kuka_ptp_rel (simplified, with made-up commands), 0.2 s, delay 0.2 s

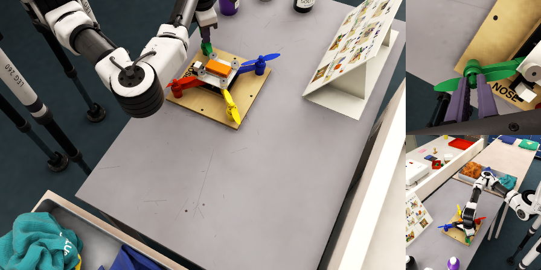R joints 27 92 -87 133 93 -91 59, 514 222 83, 1 0 -100, 72 -69 0, 12. Torso joints 536. Base. Camera 935 -440 896, -29 40 -87, 87 48 -7

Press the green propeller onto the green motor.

PTP_REL {A1 -0.18, A2 0.59, A3 1.51, A4 0.05, A5 1.49, A6 -0.81, A7 0.76}
GRIP(26.5)
